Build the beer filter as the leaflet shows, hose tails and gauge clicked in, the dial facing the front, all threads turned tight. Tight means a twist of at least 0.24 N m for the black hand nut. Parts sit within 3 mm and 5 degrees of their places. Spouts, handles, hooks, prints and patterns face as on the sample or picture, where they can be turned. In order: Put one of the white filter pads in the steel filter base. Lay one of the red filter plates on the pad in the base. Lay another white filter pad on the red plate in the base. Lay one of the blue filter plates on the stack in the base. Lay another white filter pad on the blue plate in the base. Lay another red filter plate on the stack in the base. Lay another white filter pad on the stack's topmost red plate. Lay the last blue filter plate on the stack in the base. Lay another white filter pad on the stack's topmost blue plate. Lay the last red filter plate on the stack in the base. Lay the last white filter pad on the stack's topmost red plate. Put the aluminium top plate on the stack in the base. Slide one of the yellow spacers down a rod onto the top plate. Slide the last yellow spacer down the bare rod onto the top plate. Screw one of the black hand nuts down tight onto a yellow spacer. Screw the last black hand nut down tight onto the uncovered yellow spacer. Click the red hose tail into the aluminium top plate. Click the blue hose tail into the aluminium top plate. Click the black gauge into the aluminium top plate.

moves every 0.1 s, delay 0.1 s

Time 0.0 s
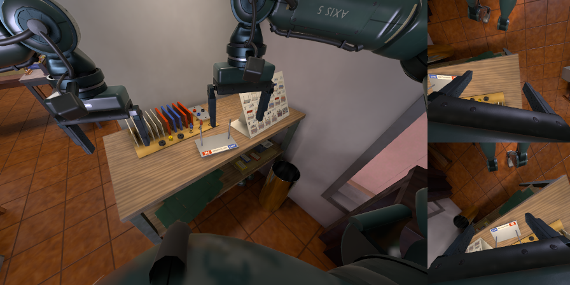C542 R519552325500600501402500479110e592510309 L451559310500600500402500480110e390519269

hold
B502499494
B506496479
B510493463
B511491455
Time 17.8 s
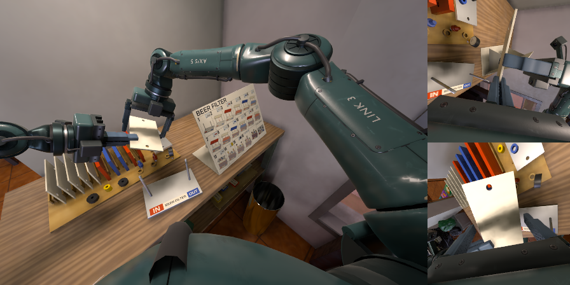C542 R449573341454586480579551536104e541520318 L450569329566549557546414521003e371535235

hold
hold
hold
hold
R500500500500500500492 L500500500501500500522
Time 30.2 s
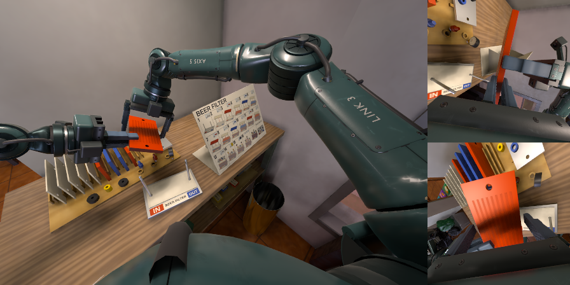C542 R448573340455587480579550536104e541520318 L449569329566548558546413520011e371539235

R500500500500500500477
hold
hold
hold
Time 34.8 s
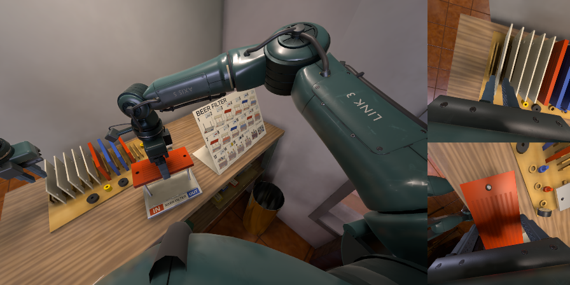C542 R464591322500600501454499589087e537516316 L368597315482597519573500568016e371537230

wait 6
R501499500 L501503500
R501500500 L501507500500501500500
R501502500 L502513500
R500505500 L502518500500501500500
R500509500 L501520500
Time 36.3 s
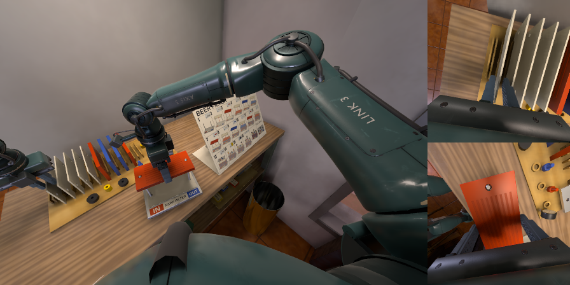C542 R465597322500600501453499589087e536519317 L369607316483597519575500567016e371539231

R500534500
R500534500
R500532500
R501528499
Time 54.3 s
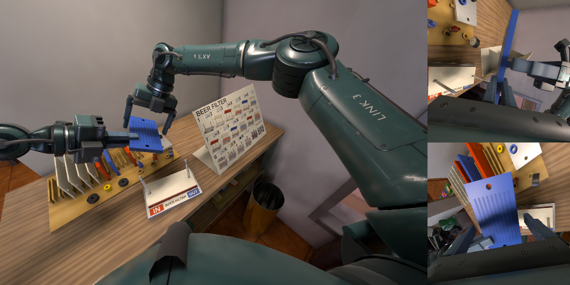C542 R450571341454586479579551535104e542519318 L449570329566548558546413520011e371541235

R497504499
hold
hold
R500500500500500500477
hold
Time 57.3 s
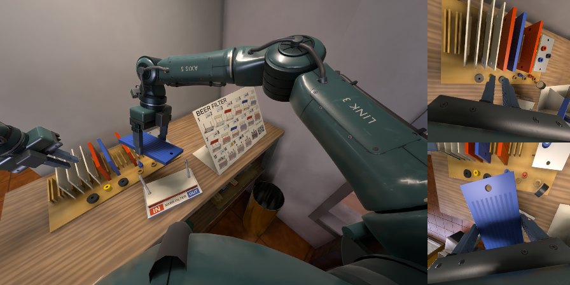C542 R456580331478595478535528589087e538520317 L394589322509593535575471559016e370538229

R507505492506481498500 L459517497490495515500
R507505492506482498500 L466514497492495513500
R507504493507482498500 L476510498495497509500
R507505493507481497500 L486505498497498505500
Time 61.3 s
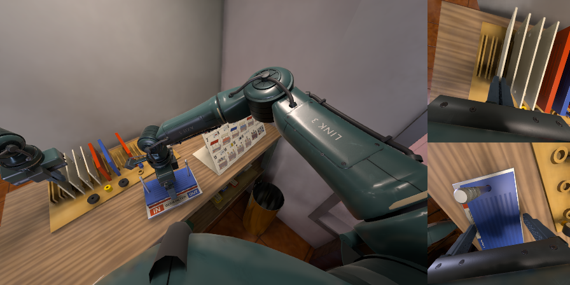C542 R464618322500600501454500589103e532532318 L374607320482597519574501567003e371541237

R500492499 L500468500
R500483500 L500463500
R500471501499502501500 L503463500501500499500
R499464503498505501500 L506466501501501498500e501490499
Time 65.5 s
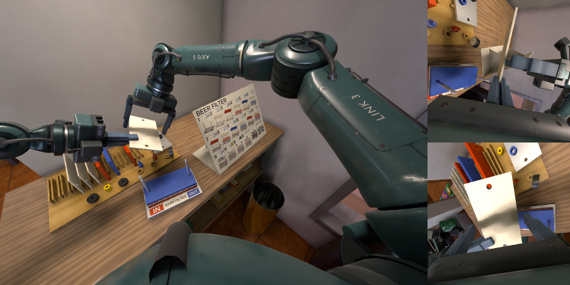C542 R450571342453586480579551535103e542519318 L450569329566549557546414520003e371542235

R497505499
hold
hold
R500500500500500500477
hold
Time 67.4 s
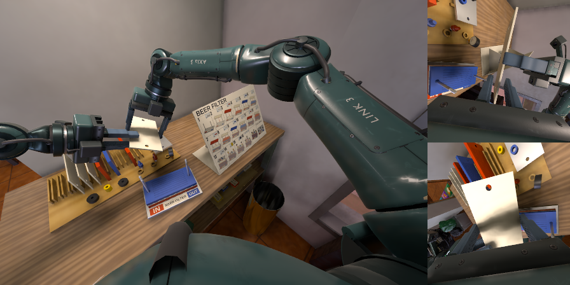C542 R448573341453586480579551535087e541520318 L449569328566548557546413521025e371542234

R502501497502494499500 L471499490496497507500
R504503495504490499500 L466507496493496510500
R505505493506485498500 L465516502491495513500
R506507491506482498500 L467520508490495515500e502494510
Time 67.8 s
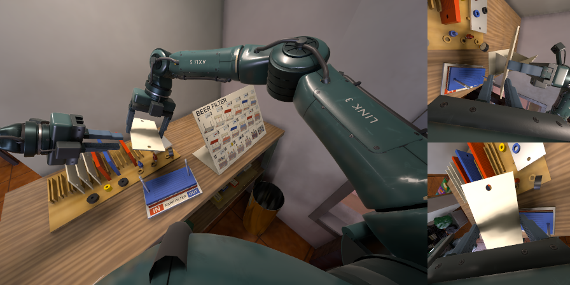C542 R449573340456587479576549543087e541520318 L438569325559557557552419527025e370541228

R506507490506481498500 L470522511489495516500e502492517
R507506491507481498500 L473521515489495516500
R507506491507481497500 L476521517489495516500
R507506491507482497500 L480520520490495516500
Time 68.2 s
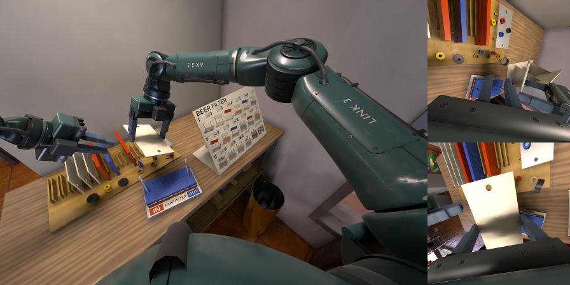C542 R452576336464591477563542566087e540521318 L425577330541576550566438542025e371538234

R507506491506481497500 L482520522490494516500
R507506492506481498500 L485520525490494516500
R507506492507481498500 L488520527490495516500
R507507492507482498500 L491519529490495516500
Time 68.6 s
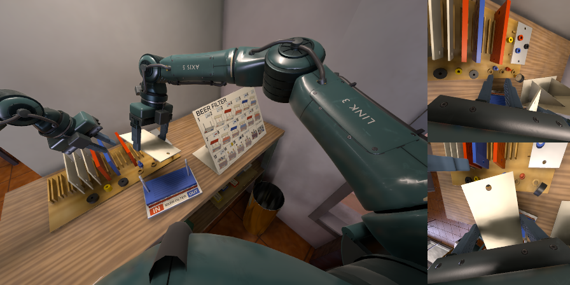C542 R455579333475594477543532584087e539521318 L418586339518590540574461555025e375536249

R507506492507482497500 L493518531490495516500
R507506492506481497500 L495517532490495515500
R507506492506481498500 L497516530491495514500
R507506493506481498500 L498513523494496511500
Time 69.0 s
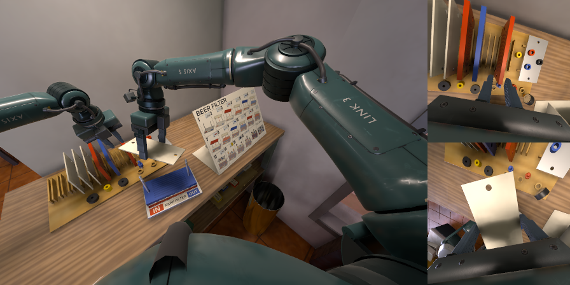C542 R458581329484597481520522596087e538520317 L414594352495596526576487564025e386534269

R507505493507482498500 L500508514496498507500
R506505492507481497500e499493497 L499503507
R506506492507481498500e499492497 L500501502500500501500
R506506492506481498500e499495498 L500500500
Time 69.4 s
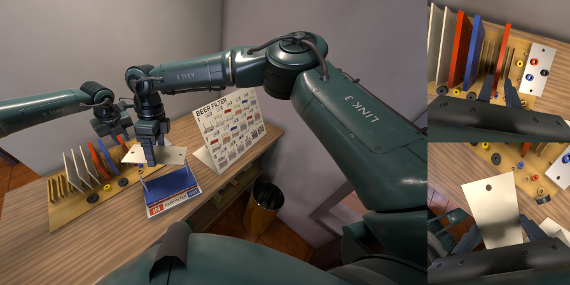C542 R461584326491599487493512599087e538518317 L414598358483597519574500567025e395535279

R507506493507482498500
R506505493507482497500
R506507494506483497500
R504509495504486498500
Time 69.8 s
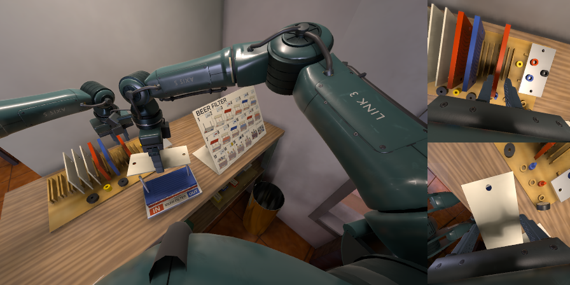C542 R463586323497600496467503594087e538516316 L414597358483597519574500567025e395535279

R503511496503491499500
R502510498502495500500
R500508499
R500504500
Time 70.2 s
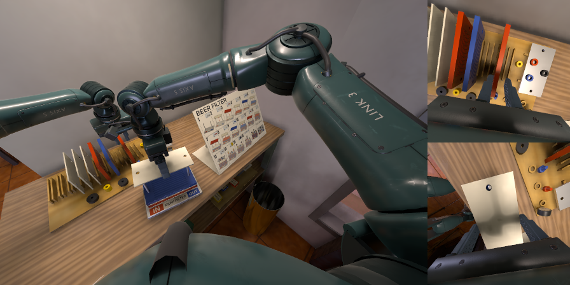C542 R464590322499600501453499588087e538516316 L414597358483597519574500567025e395535279

R500502500
hold
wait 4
R500501500
hold
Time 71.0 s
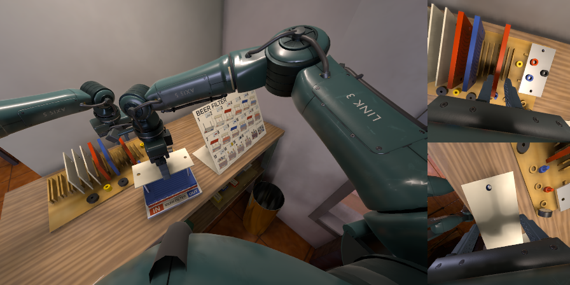C542 R464591322499600501453499588087e538517316 L414597358483597519574500567025e395535279

R500503500500501500500
R499505500
R500510500
R500515500
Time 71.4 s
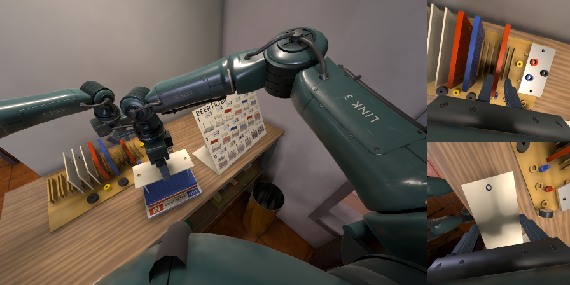C542 R464593322499600501454499589087e537518316 L414597358483597519574500567025e395535279

R500523500
R500529499
R500532500
R500532500
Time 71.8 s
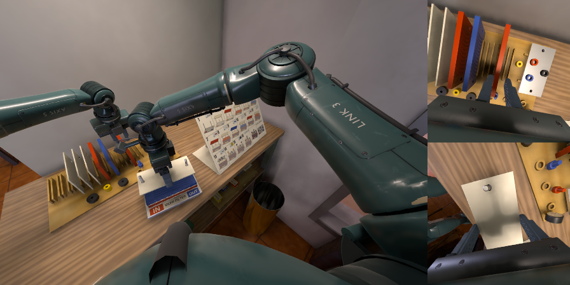C542 R464603322499600501454499589087e536522317 L414597358483597519574500567025e395535279

R500528500
R500521500 L500501500
R500513500 L500503499
R500507500501500500517 L500507498
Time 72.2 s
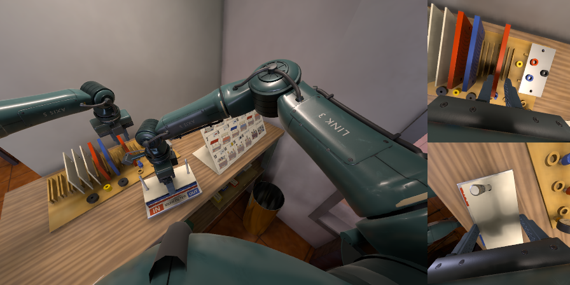C542 R464614322499600501454499589087e534529318 L414598358483597519574500567025e395535279

L499513498
R500500500500500500500 L499518498e500505501
L500519498e501504502
R500499500 L501518498
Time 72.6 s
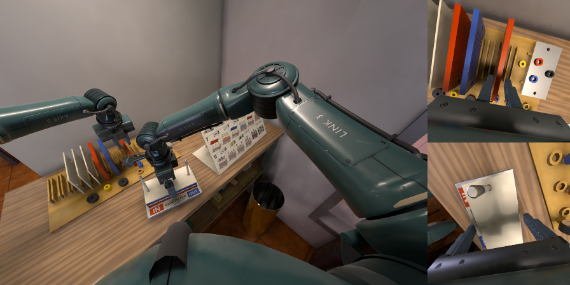C542 R464615322499600501454498589104e534530318 L414604358483597519574500567025e395537279

R500493500 L500513499
R500484501 L500508500500500500482
R500475502499503501500 L500503500
R499471503497508501500 L500501500
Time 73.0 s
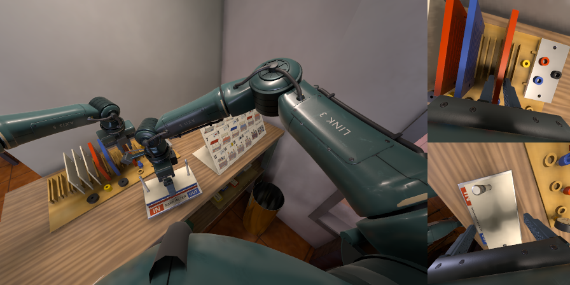C542 R464611322499600501454498589104e534528318 L414608357483597519574500567016e395539279

R498473505495513501500
R497479506494516502500
R496482507494518502500
R496484508493519502500e503494499 L500499500
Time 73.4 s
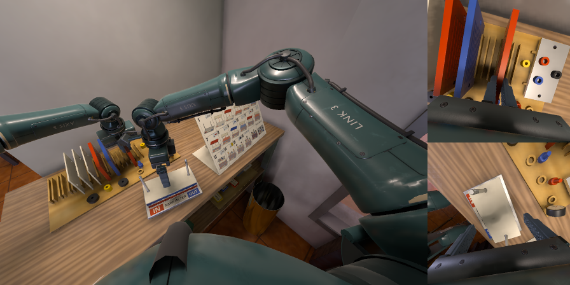C542 R463600324496600495472504596104e537525318 L414609357483597519574500567011e395539279

R496484508493519502500e503496500 L500492500
R496484508493518502500e505497500 L500482500
R497483507494518503500e505499502 L500464501
R497483508494519503500e505499502 L501452500
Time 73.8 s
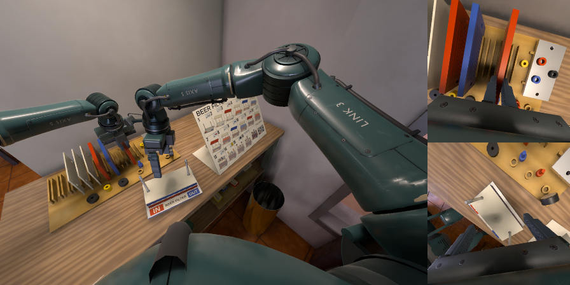C542 R462594327490599486499514599104e539523318 L414604357483597519574500567011e395537279

R496483508493519502500e505497500 L503447498502500499500
R496484508493518502500 L506454495503501496500
R496484508494518502500 L511468491506503492500
R496483508494519502500 L518480488508504488500
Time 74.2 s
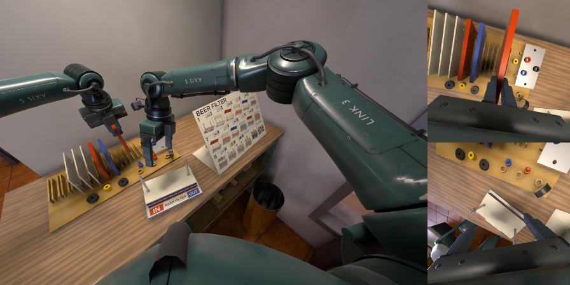C542 R460587331483597481524523594104e540522318 L416584356487597522575495566011e393529276

R496483508493519502500 L522488484510505485500
R495484508493518502500 L523491483511505484500
R495484509494519503500 L523493482511505484500
R496483509494519503500 L523492483511505484500
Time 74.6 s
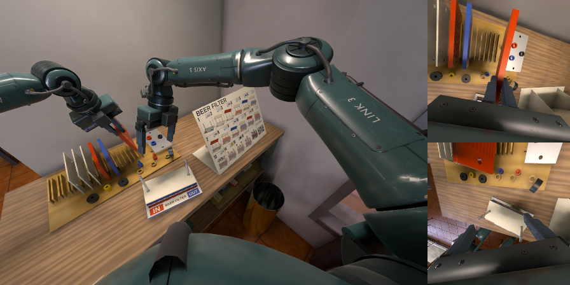C542 R458580334474594477548533581104e542521319 L425579349509593536576470558011e384530265

R497483509493519502500 L524491483511506484500
R496483509493518502500 L524491482511506484500
R495483509494518502500 L523491482510505484500
R496483509494518502500 L522491482511505484500
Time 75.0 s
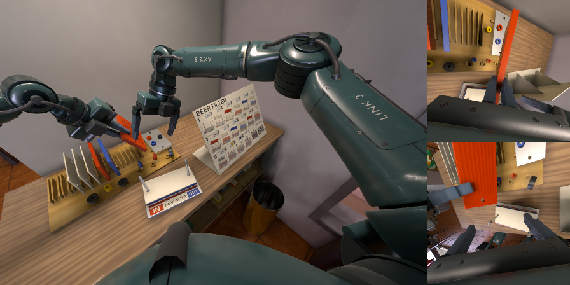C542 R457572338464590477566542562104e544519319 L434576342533582548570445546011e377535253

R496484509494518502500 L523490481511506484500
R497485509494517502500 L523490481511506484500
R498489507495513502500 L522490482510505484500
R498493504497508502500 L520491483510505485500
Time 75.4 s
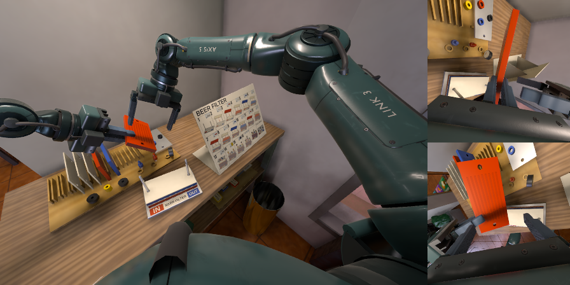C542 R455566342456587479578549540104e546517318 L444572334554563555557424531011e373540242

R499497502499503501500 L515493487508504489500
R499499500500501500500 L509495492505502493500
R500500500 L504497496502501496500
hold
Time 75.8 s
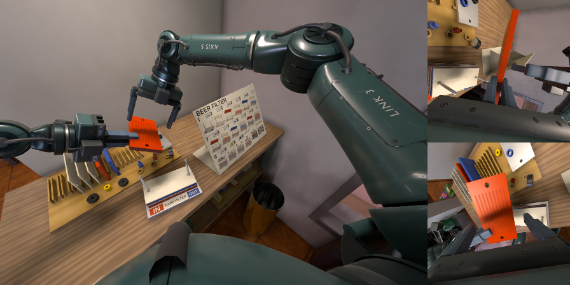C542 R455565342454586480579550535104e547516318 L449569329565549558546414521011e371543236

hold
L501500500501500500500
hold
hold
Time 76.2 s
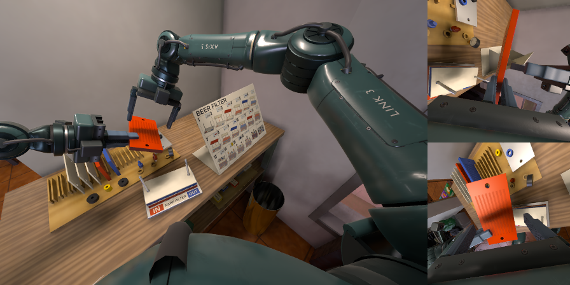C542 R455565342454587480579550535104e547516318 L450569329566549558546414521011e371543235

hold
R497503499
R494506498
R490512497499499500500
R487515496
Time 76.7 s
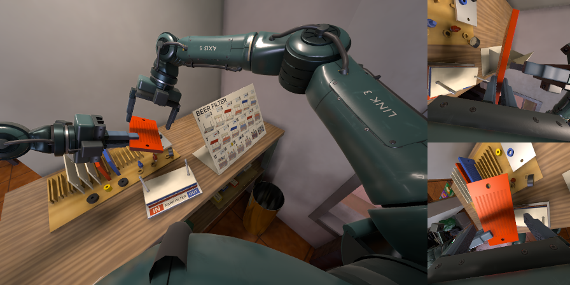C542 R454566342454587480579550535104e545517318 L450570329566549558546414521011e371543235

R487516496500499501500
R490513497
R495509498
R498505499
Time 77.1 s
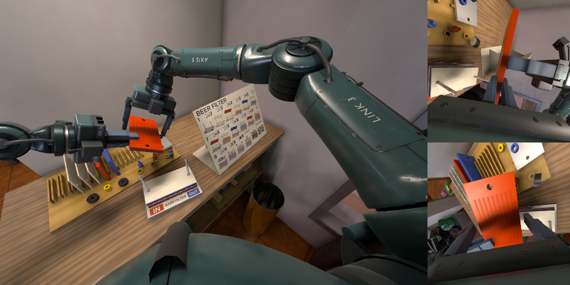C542 R449572341454586478578551536104e541521318 L450570329566549558546414521011e371543235

hold
hold
R500499500500500500477
hold
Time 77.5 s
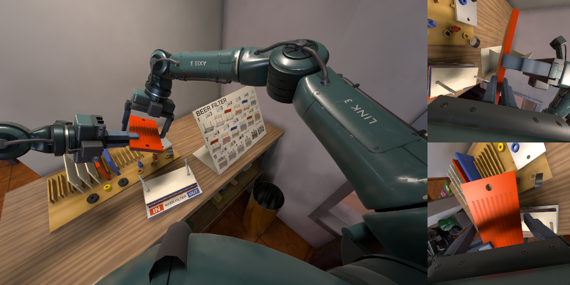C542 R448573340454586479578551536104e541521318 L450569329566549558546414521011e371543235

hold
hold
hold
hold
R499500499500500500492 L500500500500500500513
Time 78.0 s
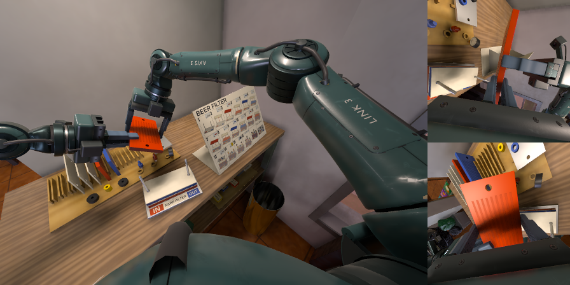C542 R448573341454586479578551536088e541521318 L450569329566549558546414521011e371543235

hold
hold
hold
L500499499
L496497495
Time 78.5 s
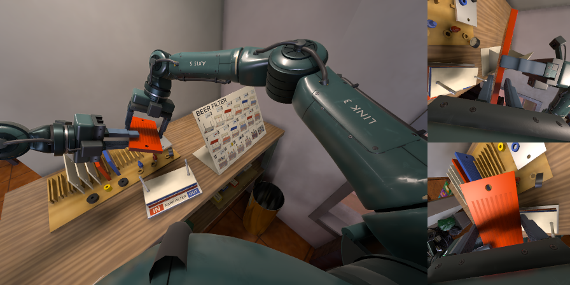C542 R448573340454586479578551536088e541521318 L450569329566549558546414521024e371543235

R501499500 L489494492500500500492
R502499499501498500500 L479495489498499503500
R502500497502495500500 L470499488496498506500
R504503495504489499500 L463508492493496511500
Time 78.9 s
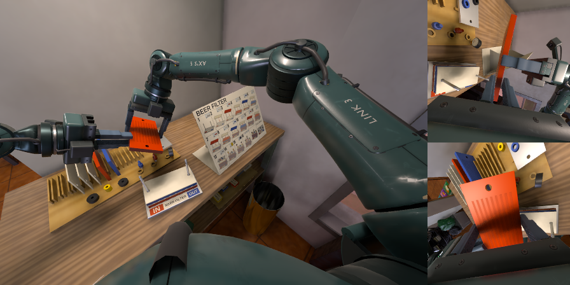C542 R448573340454586479578551537087e541521318 L445568326565550558547414522017e370543230

R506504493505484498500 L460516497491495514500
R507505492506482498500 L460521501489495515500
R507505492506482498500 L460522501489495515500
R507505491507481498500e497501500 L460521501489494516500e500495506
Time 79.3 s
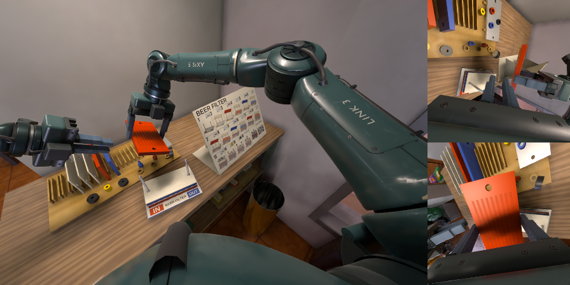C542 R450575338461589476570546555087e540522318 L429573325551567554560427534016e370542226

R507505491507481498500e496495498 L459520500489494516500e501494507
R507505491507481498500 L459520500489495516500
R507505492507482497500 L459521500489495516500
R507505491506481497500 L459520500490494516500
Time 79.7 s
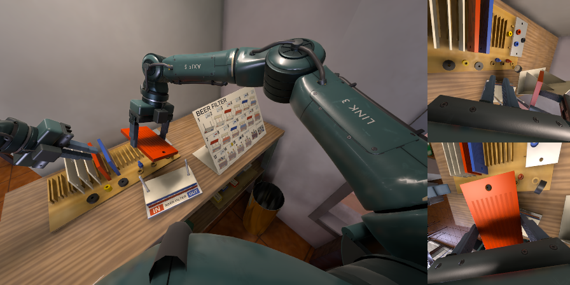C542 R453578334470592476553537576087e539521318 L412582325530584545570449549016e370540229

R507505492506481498500 L460519500490494516500
R507505492506482498500 L460519499490494516500
R508505493507482498500 L460519500489495516500
R508505493507481498500 L461518500490495516500
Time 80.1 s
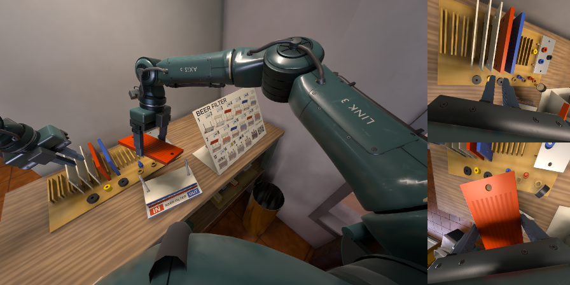C542 R456580331480595478532528591087e538520317 L395590325506594534575473561016e371540234

R507505493507481498500 L464516499491495514500
R507504492506482498500 L473512499493496511500
R506504492507482498500 L482507499495498507500
R507504493507482498500 L492503500498499504500
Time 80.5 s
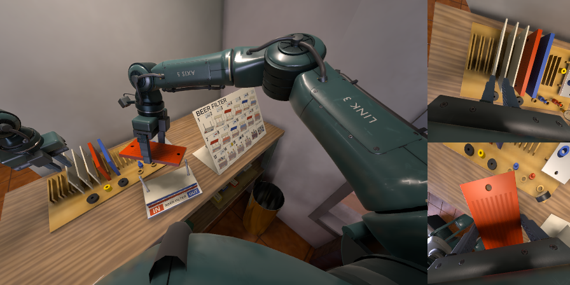C542 R459583328488598484506517598087e538519317 L381597325485597521574496568016e372541240

R507505493507481497500
R507505493506481497500
R506505493506481498500
R506505493506482498500
